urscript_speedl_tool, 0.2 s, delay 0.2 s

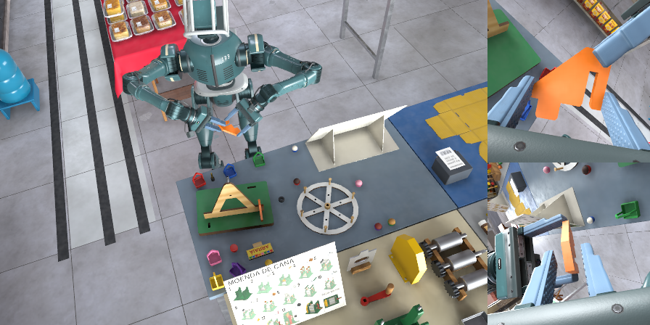R -212 1264 1165, 79 61 8, -61 79 -5, 29. L -160 1289 1183, -76 58 -29, -58 -40 71, 76. Base. Camera 1631, -7 79 61, 100 9 0

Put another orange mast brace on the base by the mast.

speedl(in_tool([0.000, 0.000, 0.000, 0.00, 0.00, 0.00]), a=5) # right
rq_move(255) # right
speedl(in_tool([0.000, 0.000, 0.000, 0.00, 0.00, 0.00]), a=5) # left
rq_move(102) # left
set_base([0.000, 0.000, 0.00])
